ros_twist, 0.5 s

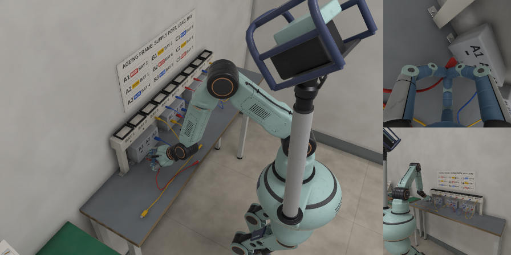R 526 175 62, 72 -2 -70, 27 -92 30, 0, tips 0 -8 133, 5 3 131, -8 6 133. Base. Camera -101 924 1178, 36 -63 -69, -87 -49 0

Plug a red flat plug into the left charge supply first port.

twist: {linear: {x: 0.038, y: -0.031, z: -0.008}, angular: {x: 0.00, y: -0.03, z: -0.04}}
gripper: {position: 0.000}
thumb: {thumb_x: 0.000, thumb_y: 0.000, thumb_z: 0.000}
index: {index_x: 0.002, index_y: 0.001, index_z: 0.002}
middle: {middle_x: -0.001, middle_y: 0.001, middle_z: 0.002}
cmd_vel: {linear: {x: 0.000, y: 0.000}, angular: {z: 0.000}}
